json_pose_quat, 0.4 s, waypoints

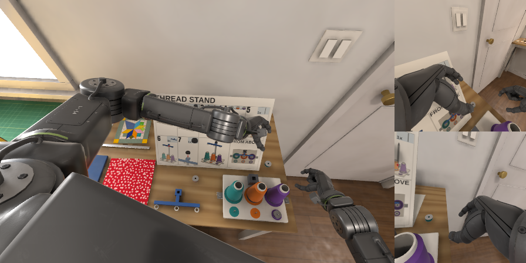R 457 -222 92, 23 45 -86, 97 -20 15, 26, tips 13 13 104, 12 66 106, 6 37 63, -8 34 56, -18 33 50. L 470 -51 229, 0 -62 -78, -100 0 0, 55, tips 12 -5 105, 20 -73 105, 6 -73 105, -8 -34 56, -18 -33 50. Base. Head 23 56. Camera 119 26 707, 51 22 -83, 39 -92 0
{"right": {"position": [0.457, -0.222, 0.092], "rotation": [0.101, -0.736, -0.625, -0.241], "gripper": 0.026, "thumb": [0.013, 0.013, 0.104], "index": [0.012, 0.066, 0.106], "middle": [0.006, 0.037, 0.063], "ring": [-0.008, 0.034, 0.056], "little": [-0.018, 0.033, 0.050]}, "left": {"position": [0.470, -0.051, 0.229], "rotation": [0.234, 0.668, -0.667, 0.234], "gripper": 0.055, "thumb": [0.012, -0.005, 0.105], "index": [0.020, -0.073, 0.105], "middle": [0.006, -0.073, 0.105], "ring": [-0.008, -0.034, 0.056], "little": [-0.018, -0.033, 0.050]}, "base": [0.000, 0.000, 0.000], "head": [0.400, 0.976]}

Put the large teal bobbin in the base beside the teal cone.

{"right": {"position": [0.511, -0.149, 0.060], "rotation": [0.196, -0.696, -0.655, -0.221], "index": [0.012, 0.067, 0.106], "ring": [-0.009, 0.034, 0.056]}, "left": {"position": [0.470, -0.050, 0.229], "thumb": [0.012, -0.006, 0.105], "little": [-0.018, -0.033, 0.049]}}
